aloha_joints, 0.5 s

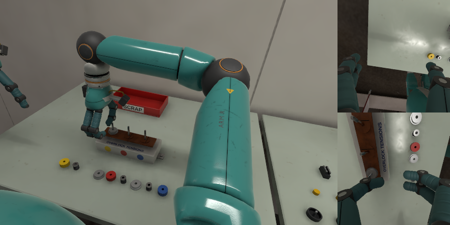R joints 133 41 -76 96 108 -93 -87, 449 30 111, -1 0 -100, -99 12 1, 33, tips 0 -26 130, 12 24 131, -12 25 131. L joints 151 98 -96 113 -64 100 -44, 431 318 180, 0 0 -100, 0 -100 0, 126, tips 0 75 145, 12 -74 147, -12 -74 147. Torso joints 340. Base. Camera 23 -199 482, 83 9 -55, 15 -99 6
[2.633, 1.705, -1.677, 1.967, -1.113, 1.754, -0.762, 1.00, 0.000, 0.075, 0.145, 0.012, -0.074, 0.147, -0.012, -0.074, 0.147, 2.330, 0.707, -1.319, 1.684, 1.881, -1.620, -1.516, 0.26, 0.000, -0.026, 0.130, 0.012, 0.024, 0.131, -0.012, 0.025, 0.131, 0.340, 0.000, 0.000, 0.000]

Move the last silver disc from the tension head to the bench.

[2.631, 1.706, -1.679, 1.970, -1.114, 1.751, -0.762, 1.00, 0.000, 0.075, 0.145, 0.012, -0.074, 0.147, -0.012, -0.074, 0.147, 2.257, 0.648, -1.394, 1.495, 1.792, -1.562, -1.682, 0.27, 0.000, -0.026, 0.130, 0.012, 0.025, 0.130, -0.012, 0.025, 0.131, 0.341, 0.000, 0.000, 0.000]
